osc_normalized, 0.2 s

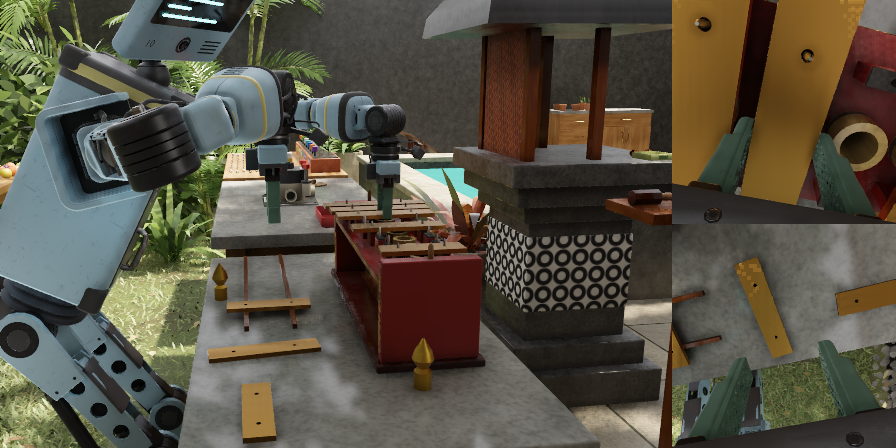R 345 -306 280, 0 0 -100, 0 -100 0, 54. L 614 16 209, 0 0 -100, 0 -100 0, 48. Base. Camera 296 -1432 506, 14 97 -22, 99 -14 -1

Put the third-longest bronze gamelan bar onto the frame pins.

[0.000, 0.000, 0.000, 0.000, 0.000, 0.000, 0.02, -0.003, 0.000, -0.007, 0.000, 0.000, 0.000, 0.32, 0.000, 0.000, 0.000]
